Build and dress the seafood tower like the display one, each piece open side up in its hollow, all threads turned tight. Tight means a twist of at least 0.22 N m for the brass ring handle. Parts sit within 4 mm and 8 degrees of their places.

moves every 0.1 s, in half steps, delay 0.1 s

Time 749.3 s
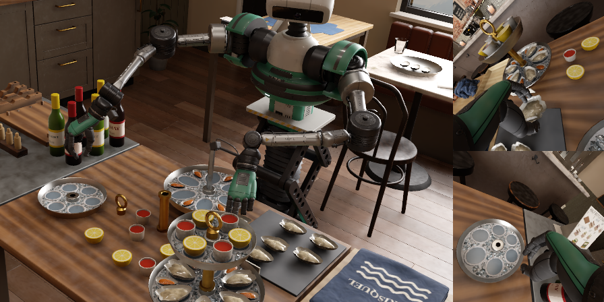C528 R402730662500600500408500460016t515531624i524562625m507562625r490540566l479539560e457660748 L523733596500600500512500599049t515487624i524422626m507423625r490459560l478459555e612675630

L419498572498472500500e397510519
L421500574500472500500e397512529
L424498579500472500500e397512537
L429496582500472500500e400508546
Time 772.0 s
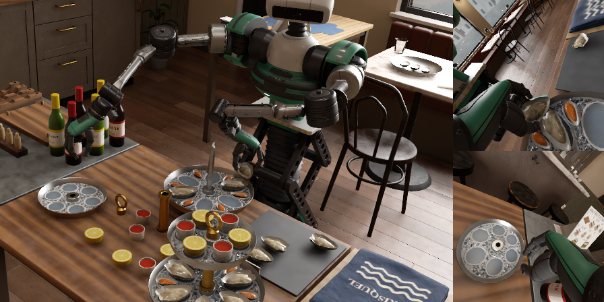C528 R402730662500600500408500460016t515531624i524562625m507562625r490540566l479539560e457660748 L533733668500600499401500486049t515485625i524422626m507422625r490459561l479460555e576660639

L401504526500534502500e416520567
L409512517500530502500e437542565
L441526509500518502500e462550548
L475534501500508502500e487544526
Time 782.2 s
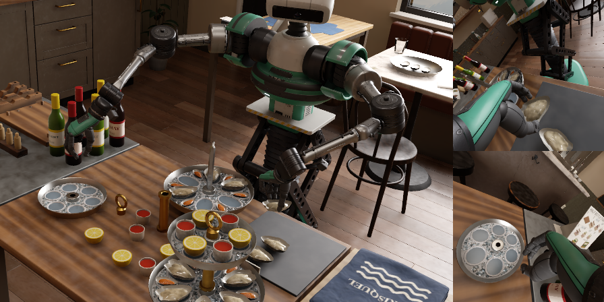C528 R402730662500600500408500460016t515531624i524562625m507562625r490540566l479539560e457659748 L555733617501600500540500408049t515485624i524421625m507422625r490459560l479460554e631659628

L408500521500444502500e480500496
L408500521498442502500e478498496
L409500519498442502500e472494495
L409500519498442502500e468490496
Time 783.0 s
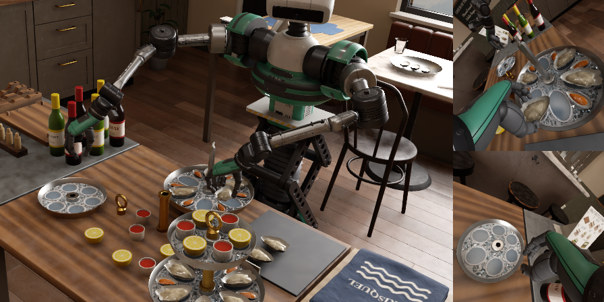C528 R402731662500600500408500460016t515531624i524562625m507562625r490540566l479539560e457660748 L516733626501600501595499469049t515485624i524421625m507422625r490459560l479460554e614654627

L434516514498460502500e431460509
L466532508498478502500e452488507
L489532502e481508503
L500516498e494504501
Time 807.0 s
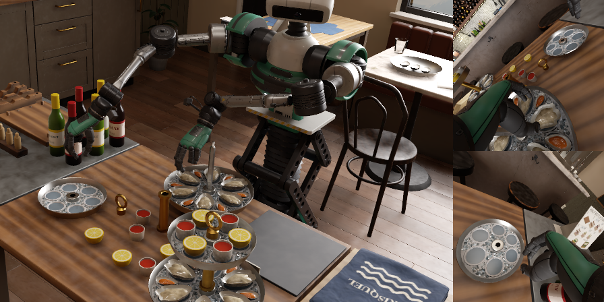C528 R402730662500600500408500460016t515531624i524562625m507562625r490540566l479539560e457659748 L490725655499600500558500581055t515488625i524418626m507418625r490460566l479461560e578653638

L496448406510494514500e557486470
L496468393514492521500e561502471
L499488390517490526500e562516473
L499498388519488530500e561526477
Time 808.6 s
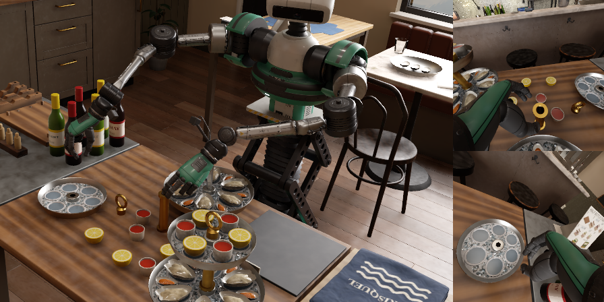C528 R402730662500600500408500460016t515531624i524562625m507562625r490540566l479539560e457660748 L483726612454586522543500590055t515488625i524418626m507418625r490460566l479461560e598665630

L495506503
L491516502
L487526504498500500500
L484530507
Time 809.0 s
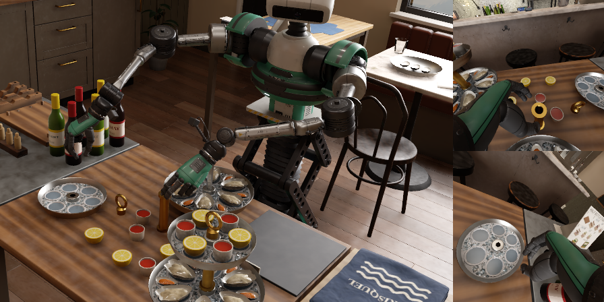C528 R402730662500600500408500460016t515531624i524562625m507562625r490540566l479539560e457660748 L481728613455586522543500590055t515488625i524418626m507418625r490460566l479461560e596667631

L482532509e476512510
L484532509
L489524506
L491516504
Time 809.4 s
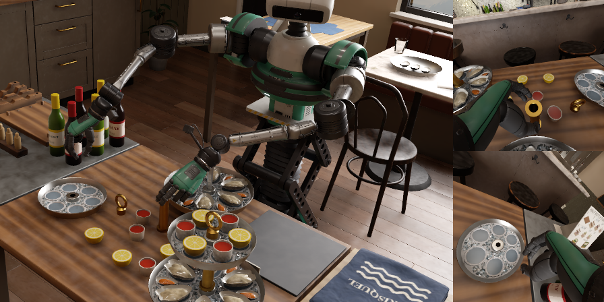C528 R402731662500600500408500460016t515531624i524562625m507562625r490540566l479539560e457660748 L478736614455587521543500590055t515488625i524418626m507418625r490460566l479461560e592670633

hold
L500502502
hold
hold
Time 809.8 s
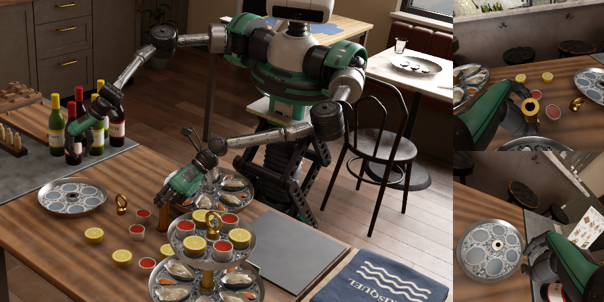C528 R402730662500600500408500460016t515531624i524562625m507562625r490540566l479539560e457660748 L477736615455587521543500590055t515488625i524418626m507418625r490460566l479461560e591671633

Lt500498500i500503500m500503500
Lt500496500i500505500m500505500
Lt500495500i500505500m500505500
Lt500496500i500505500m500505500
Lt500496500i500506500m500505500
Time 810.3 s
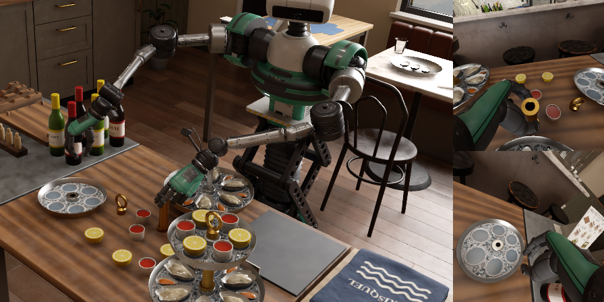C528 R402730662500600500408500460016t515531624i524562625m507562625r490540566l479539560e457660748 L477736615455587521543500590044t515483625i524425626m507425625r490460566l479461560e591671633

Lt500496500i500506500m500505500
Lt500495500i500506500m500505500
Lt500495500i500506500m500505500
Lt500495500i500506500m500505500
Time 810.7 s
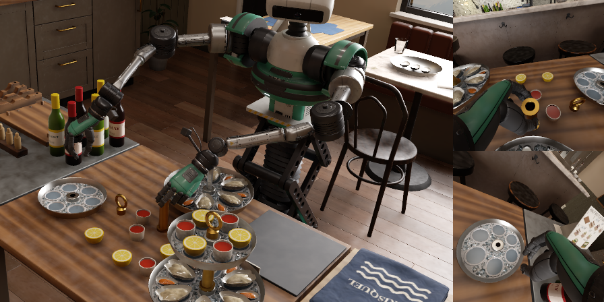C528 R402730662500600500408500460016t515531624i524562625m507562625r490540566l479539560e457660748 L477736615455587521543500590033t515479625i524432626m506430625r490460566l479461560e591671633

Lt500494500i500506500m500505500
L500500500t500494500i500507500m500505500
Lt500499499i499501499m500505500
Lt500500499m500502500
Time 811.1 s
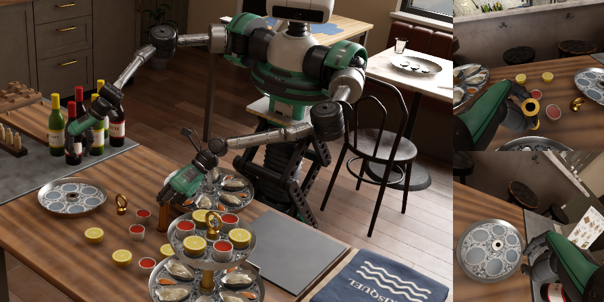C528 R402730662500600500408500460016t515531624i524562625m507562625r490540566l479539560e457660748 L477737615455587521543500590026t515476625i524435626m507436626r490460566l479461560e591671633

Lt501490498i499507498m500502499l500500499
Lt501483496i499510498m499504497r500500497l501500497
Lt502478495i499511498m499507497
Lt502480495r500500497l501499497
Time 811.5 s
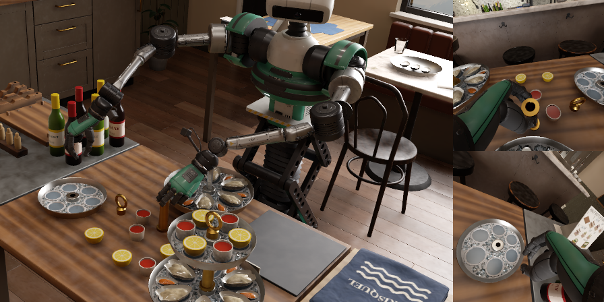C528 R402730662500600500408500460016t515531624i524562625m507562625r490540566l479539560e457660748 L477737615455587521543500590023t515474624i524436626m506436625r490460564l479461557e591671633

Li498511497r500500497l501500498
Lm500508497r500500497l500500498
Lr500500497l500500498
hold
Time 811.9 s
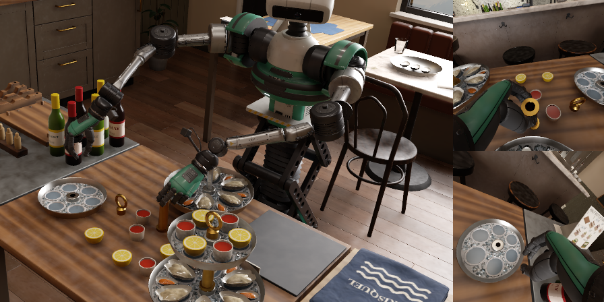C528 R402730662500600500408500460016t515531624i524562625m507562625r490540566l479539560e457660748 L477737615455587521543500590023t515474624i524436626m506436625r490460560l479460554e591671633

Lr500499497l500499498
hold
hold
L502496500r499499498l500499498
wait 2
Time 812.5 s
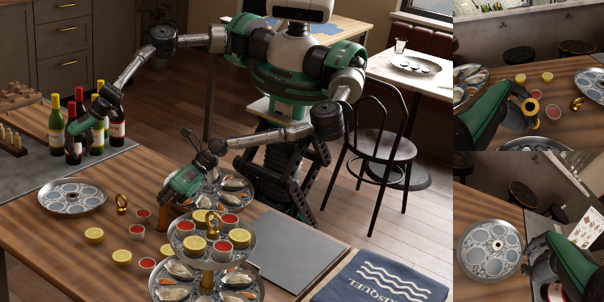C528 R402731662500600500408500460016t515531624i524562625m507562625r490540566l479539560e457660748 L477737615455587521543500590023t515474624i524436626m506436625r490459557l478459551e591671633

Lr500498499
L500498500
L500486500
L500466500
L502440498
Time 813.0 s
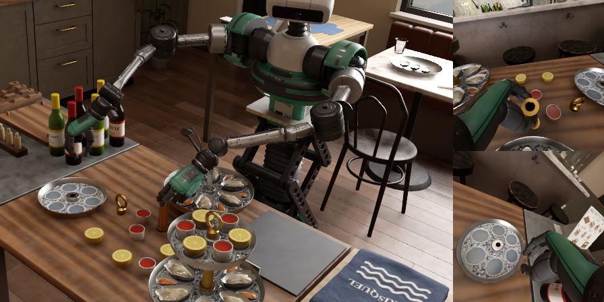C528 R402731662500600500408500460016t515531624i524562625m507562625r490540566l479539560e457660748 L477734614455587521543500590023t515474624i524436626m506436625r490457556l478459551e592670633

L509418498e519456485
L515404495e523448484
L518400493500502500500e527448487
L521396498500506500500e529450489
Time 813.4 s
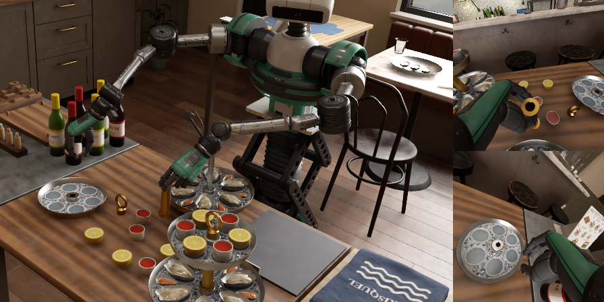C528 R402731662500600500408500460016t515531624i524562625m507562625r490540566l479539560e457660748 L479718614454587521543500590023t515474624i524436626m506436625r490457556l478459551e596660630

L523398506500510498500e536456491
L526402521502514498500e534456492
L528410536502520500500e540460493
L529414548500522500500
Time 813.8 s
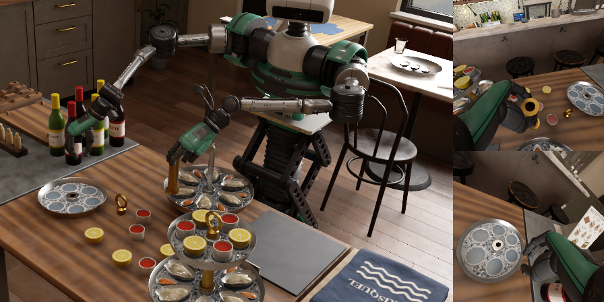C528 R402731662500600500408500460016t515531624i524562625m507562625r490540566l479539560e457660748 L484697617457587525550500587023t515474624i524436626m506436625r490457556l478459551e604650628

L536426558500524500500
L543430565500522500500
L550438567502520500500
L556444568502518500500e549478501
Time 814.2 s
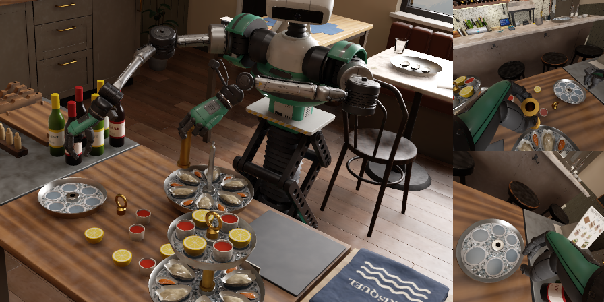C528 R402730662500600500408500460016t515531624i524562625m507562625r490540566l479539560e457660748 L492681629461587531563501577023t515474624i524436626m506436625r490457556l478459551e614646628

L561450567500514498500e552478504
L561454567500514498500e550482505
L557462566502518500500e544490506
L543476553502520500500e536496505
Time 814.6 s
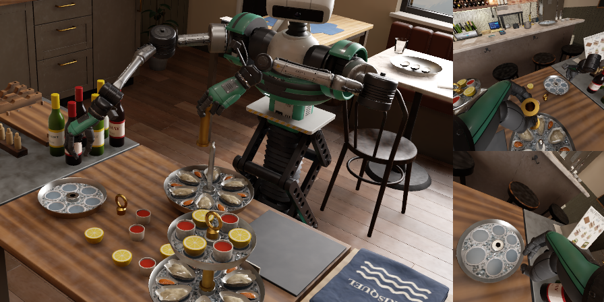C528 R402731662500600500408500460016t515531624i524562625m507562625r490540566l479539560e457660748 L507670646465587536573501569023t515474624i524436626m506436625r490457556l478459551e625642629

L524502533502516498500
L509514516502512498500
L501512504
hold
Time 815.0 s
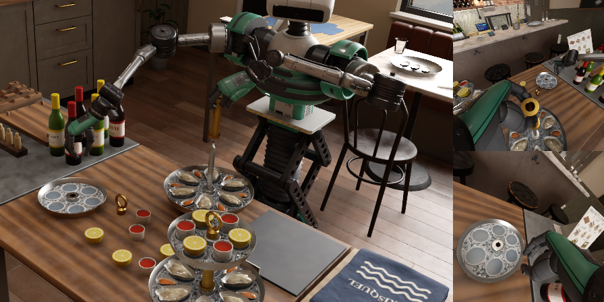C528 R402730662500600500408500460016t515531624i524562625m507562625r490540566l479539560e457659748 L510671650469587539578500562023t515474624i524436626m506436625r490457556l478459551e627643629

hold
L502496502
hold
hold
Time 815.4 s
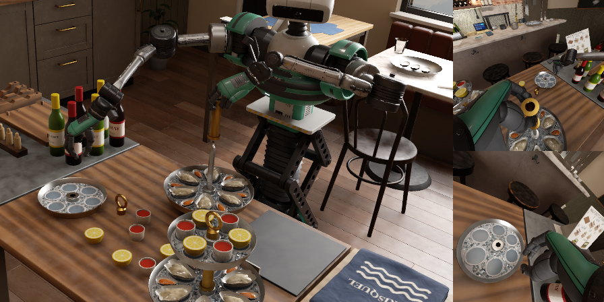C528 R402730662500600500408500460016t515531624i524562625m507562625r490540566l479539560e457659748 L510671650469586540579499562023t515474624i524436626m506436625r490457556l478459551e627643629

hold
L500500500
L500502500
L500502500498500500500
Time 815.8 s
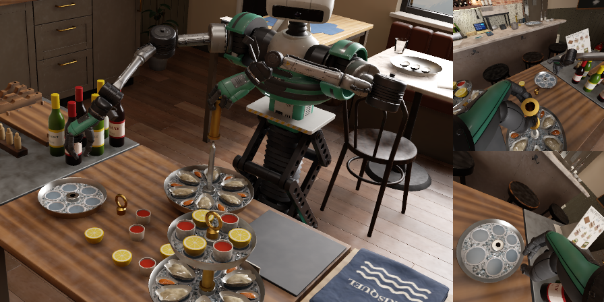C528 R402730662500600500408500460016t515531624i524562625m507562625r490540566l479539560e457659748 L510672650469586540578499562023t515474624i524436626m506436625r490457556l478459551e627643629

L498502498498498498500
L498506498
L498508498498500498500
L498510498498500498500
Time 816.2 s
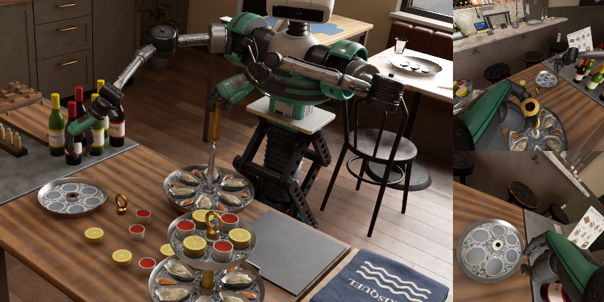C528 R402730662500600500408500460016t515531624i524562625m507562625r490540566l479539560e457659748 L510673650470587539578499562023t515474624i524436626m506436625r490457556l478459551e626643629

L498510498
L500510500
L502510500t501482495
L502508500
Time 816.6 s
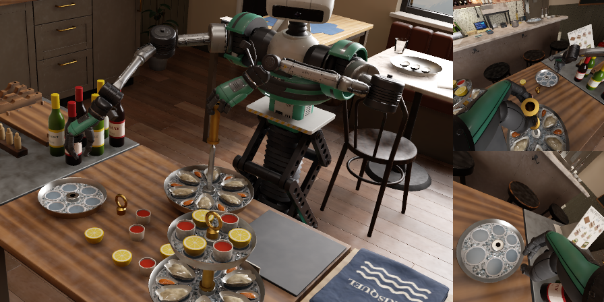C528 R402730662500600500408500460016t515531624i524562625m507562625r490540566l479539560e457659748 L509676649471588538578499563023t514474624i524436626m506436625r490457556l478459551e626644628

L502506500
L500504500
L500504500
hold
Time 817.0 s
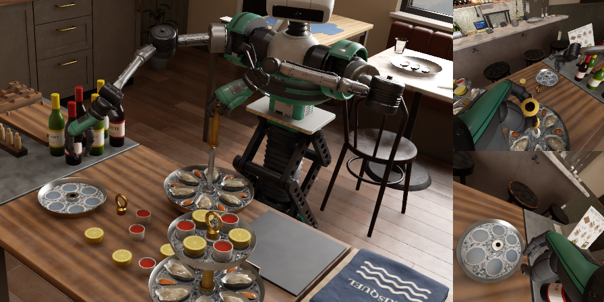C528 R402730662500600500408500460016t515531624i524562625m507562625r490540566l479539560e457659748 L509677649471588538578499563023t514474624i524436626m506436625r490457556l478459551e626645628

hold
hold
L502508502
L502518502
L500522500
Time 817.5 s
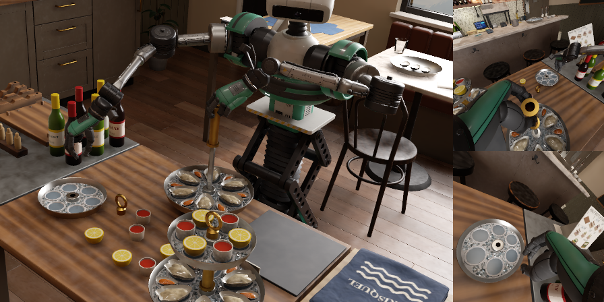C528 R402730662500600500408500460016t515531624i524562625m507562625r490540566l479539560e457659748 L509680650471588538578499563023t514474624i524436626m506436625r490457556l478459551e626646628

L500524500
L500536500
L502548500
L502558500e502518498
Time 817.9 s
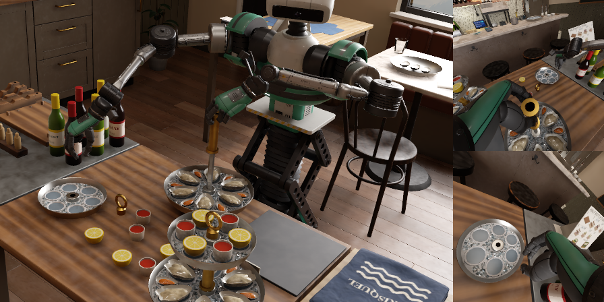C528 R402730662500600500408500460016t515531624i524562625m507562625r490540566l479539560e457659748 L509686650471588538578498563023t514474624i524436626m506436625r490457556l478459551e626649628

L500564500t503482495e500520498
L500568500e500524498
L500566500
L502566500
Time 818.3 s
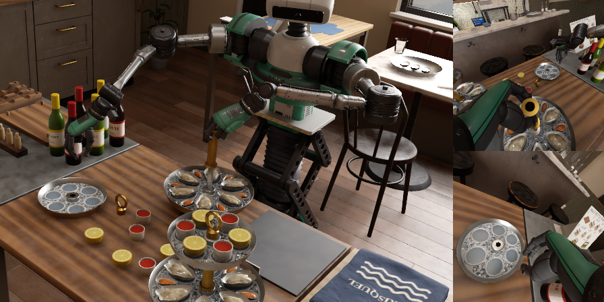C528 R402730662500600500408500460016t515531624i524562625m507562625r490540566l479539560e457659748 L509702649471588538578499563023t514474624i524436626m506436625r490457556l478459551e626654628

L502566500
L500558500
L500548500
L502534500
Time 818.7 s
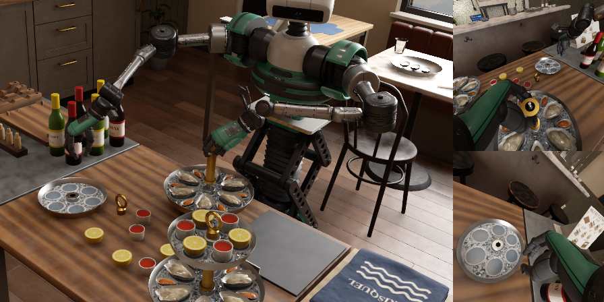C528 R402730662500600500408500460016t515531624i524562625m507562625r490540566l479539560e457660748 L509714649471588538578498563023t514474624i524436626m506436625r490457556l478459551e625660628

L502522500
L500510500
hold
hold
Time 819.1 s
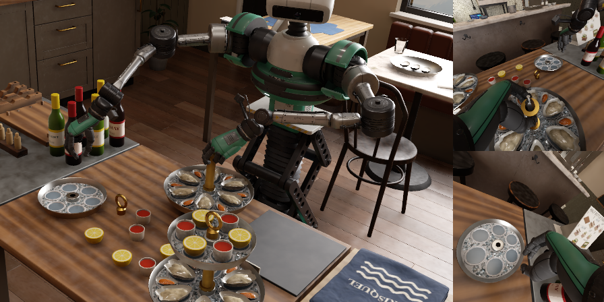C528 R402730662500600500408500460016t515531624i524562625m507562625r490540566l479539560e457659748 L509718649471588538578499563023t515474624i524436626m506436625r490457556l478459551e625662628

L500502500t502486497i499508498m500506498
Lt500495499i500503499m500502499e496496499
Lt500501500i500499500m500499500
Li500499500
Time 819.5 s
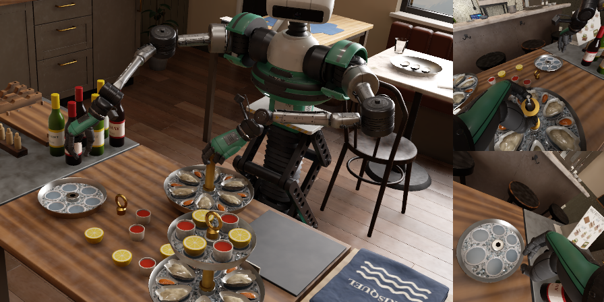C528 R402731662500600500408500460016t515531624i524562625m507562625r490540566l479539560e457660748 L509718649471588538578499563025t515475625i524436626m506436625r490457556l478459551e625661628

Lt500502500i499498500m500498500
Lt500502500i500497500m500497500
Lt500505500i500493500m500494500r500501501l500501501
Lt500509500i500488500m500489501r500501502l501503503
Lt500509499i500489499m500489500r500502506l500501504
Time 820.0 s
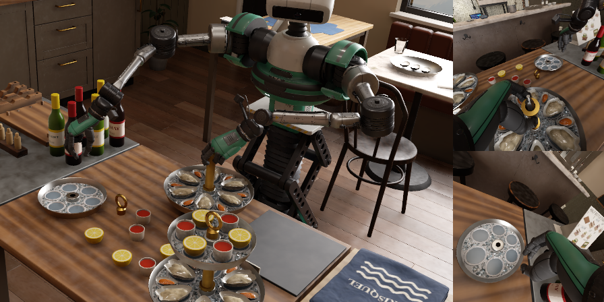C528 R402730662500600500408500460016t515531624i524562625m507562625r490540566l479539560e457660748 L509718649471588538578499563034t515479625i524430626m506431625r490458556l478459551e625661628

Lt500505500r500501504l500501503
Lr500503504l500500505
Li500499500r500502503
L502496500r500501503l501500504
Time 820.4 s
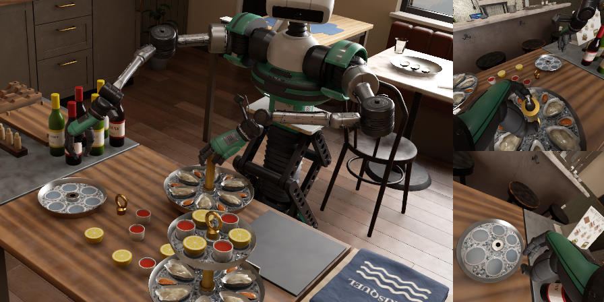C528 R402730662500600500408500460016t515531624i524562625m507562625r490540566l479539560e457660748 L509718649471588538578499563050t515486625i524421625m506421625r490461562l478461557e625661628

L505488497
L508478491r500500502
L511468486r500499501
L514460482r500499501
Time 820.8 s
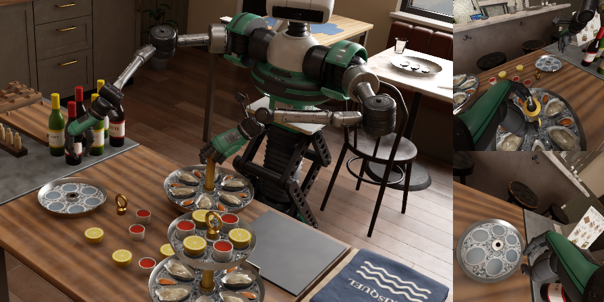C528 R402730662500600500408500460016t515531624i524562625m507562625r490540566l479539560e457660748 L511714647471588538578499563050t515486625i524420625m506421625r490461565l479461560e627659628

L516456481r500499501
L516458483
L511464486
L508476489e510484502
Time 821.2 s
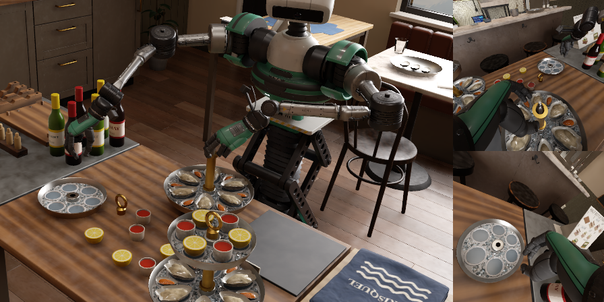C528 R402730662500600500408500460016t515531624i524562625m507562625r490540566l479539560e457660748 L514705644471588538578499563050t515486625i524420625m506421625r490460566l479461560e631656628

L503488494
hold
hold
hold
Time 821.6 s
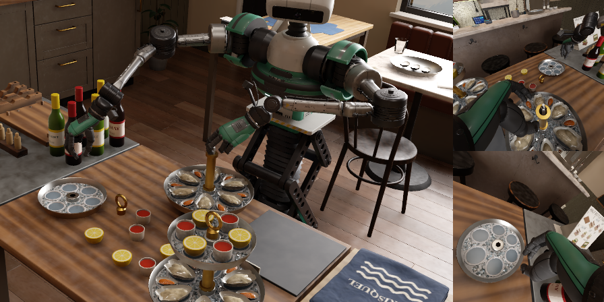C528 R402730662500600500408500460016t515531624i524562625m507562625r490540566l479539560e457660748 L514704643471588538578499563050t515486625i524420625m506421625r490460566l479461560e632654628

hold
hold
hold
L500500500
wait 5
L505502483494508497500
L509506463487520491500
L513508443480530488500
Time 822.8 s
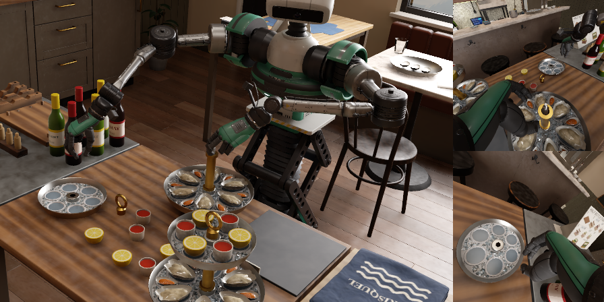C528 R402730662500600500408500460016t515531624i524562625m507562625r490540566l479539560e457660748 L515705639476590536582499557050t515486625i524421625m506421625r490460566l479461560e632654628

L516512430474538485500
L519514420468542486500
L520512418466544487500
L521512423467542490500
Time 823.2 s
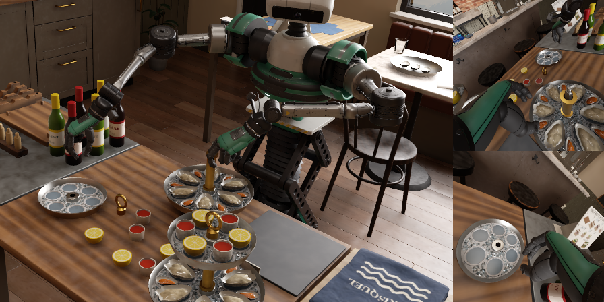C528 R402730662500600500408500460016t515531624i524562625m507562625r490540566l479539560e457660748 L519708622494598520595500531050t515486625i524421625m506421625r490460566l479461560e629654628

L520512428469540494500
L517512444474532497500
L512508460480522498500e498498500
L506504479488512500500
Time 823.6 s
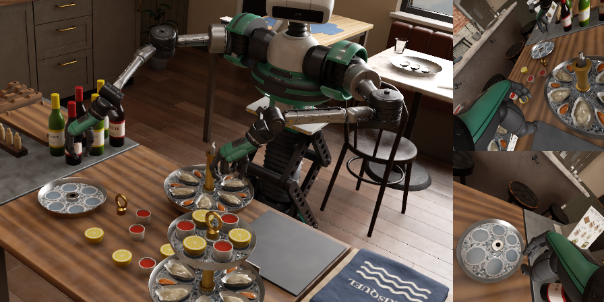C528 R402730662500600500408500460016t515531624i524562625m507562625r490540566l479539560e457660748 L523711609500600502600500509050t515486625i524421625m506421625r490460566l479461560e628655628

L501500494496504499500
hold
hold
B500500501
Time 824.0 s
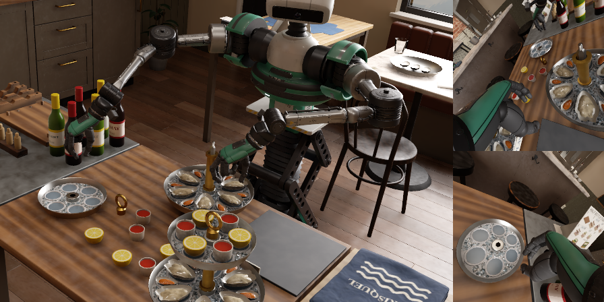C528 R402730662500600500408500460016t515531624i524562625m507562625r490540566l479539560e457660748 L523711608500600500600500507050t515486625i524421625m506421625r490460566l479461560e628654628

B499498509
B498495523
B497491539
B496488552
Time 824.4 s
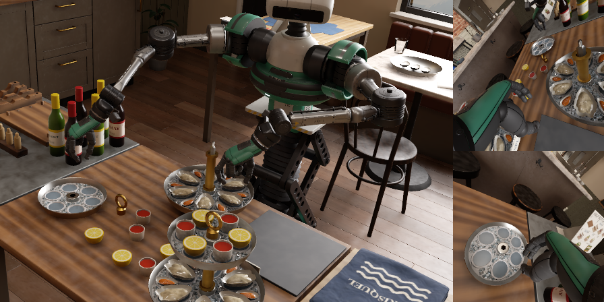C528 R406730653500600500411500455016t515531624i524562625m507562625r490540566l479539560e456660742 L530711607500600500599500513050t515486625i524421625m506421625r490460566l479461560e634654633

B495485562
B494483568
B494482571
B495483569
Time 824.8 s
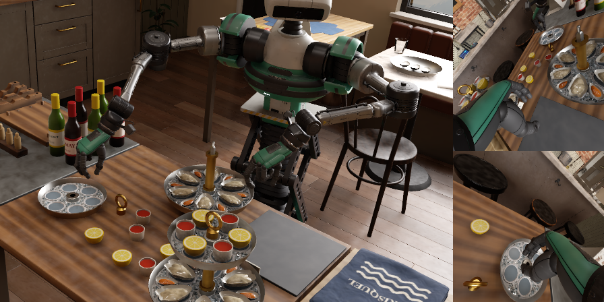C528 R422730627500600500421500438016t515531624i524562625m507562625r490540566l479539560e453660725 L553711606500600500595500532050t515486625i524421625m506421625r490460566l479461560e649654652

B495485563
B496488553
B497491540
B498494525
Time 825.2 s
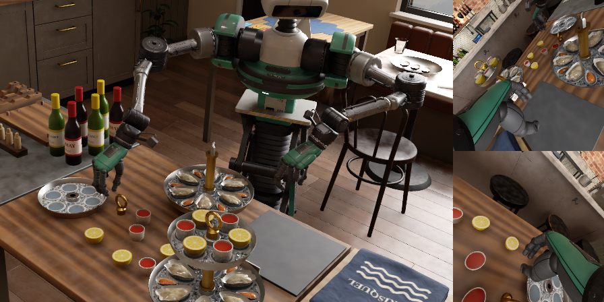C528 R438730609500600500432500426016t515531624i524562625m507562625r490540566l479539560e453660709 L571711609500600500588500547050t515486625i524421625m506421625r490460566l479461560e659654670

hold
hold
hold
hold
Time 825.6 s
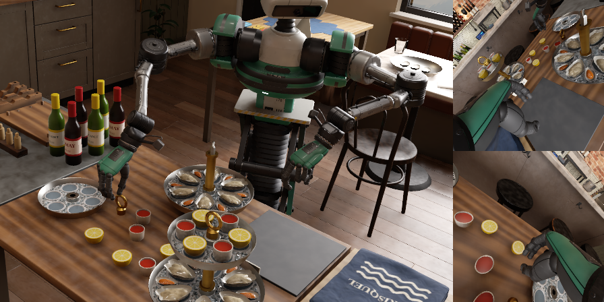C528 R440730607500600500434500425016t515531624i524562625m507562625r490540566l479539560e453660708 L573711609500600500587500549050t515486625i524421625m506421625r490460566l479461560e659654672

hold
hold
R485504513500502500500t500496500i500504500m499504500
R468510527500504500500t500490500i500509500m499509500
R451518542500506500500t500486500i500514500m500514500
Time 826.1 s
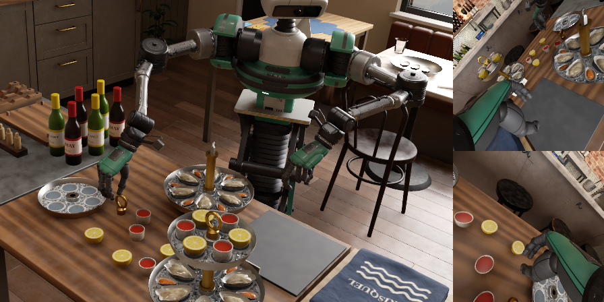C528 R438731609500600500433500426020t515529624i524565625m506565625r490540566l479539560e452660710 L573711609500600500587500549050t515486625i524421625m506421625r490460566l479461560e659654672

R441522552500508500500t500486500i500514500m500514500
R434524559500508500500
R429526562498508500500
R429526562498510500500
